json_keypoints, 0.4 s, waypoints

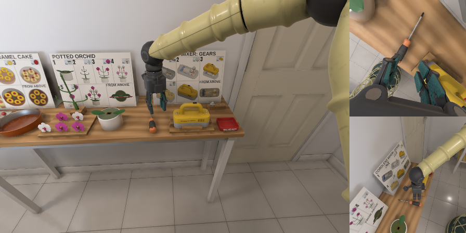R 691 184 127, -1 1 -100, 56 -83 -1, 48. Camera 136 13 514, 78 12 -61, 16 -99 0
{"arm": {"points": [692.0, 182.8, 247.1, 672.2, 212.3, 127.6, 709.8, 156.1, 126.7]}}

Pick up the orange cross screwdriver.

{"arm": {"points": [684.3, 208.9, 207.1, 671.1, 241.6, 87.5, 696.3, 178.9, 86.7]}}
